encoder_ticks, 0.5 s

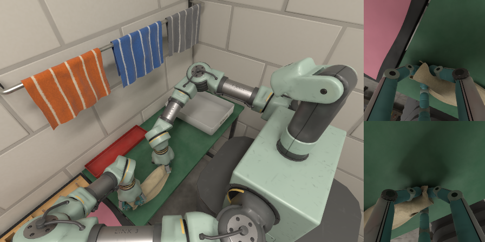R joints 97 -1 -118 96 -107 77 42, 421 50 833, 0 -7 -100, -86 -50 3, 9, tips 0 -15 143, 9 5 141, -10 6 141. L joints 100 46 -125 119 -122 78 22, 417 254 832, 1 7 -100, 87 -49 -3, 15, tips 0 17 143, 13 -7 143, -13 -7 143. Torso joints 347. Base. Camera 49 362 1625, 45 -53 -72, -78 -62 -3
3150,2033,707,3137,826,2929,2527,9,0,-15,143,9,5,141,-10,6,141,3188,2568,625,3404,663,2936,2301,15,0,17,143,13,-7,143,-13,-7,143,347,0,0,2048

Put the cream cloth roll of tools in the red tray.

3147,2032,705,3130,827,2928,2522,25,0,-21,146,18,10,146,-19,11,147,3185,2567,624,3399,665,2935,2298,28,0,23,146,20,-11,146,-19,-11,146,347,0,0,2048
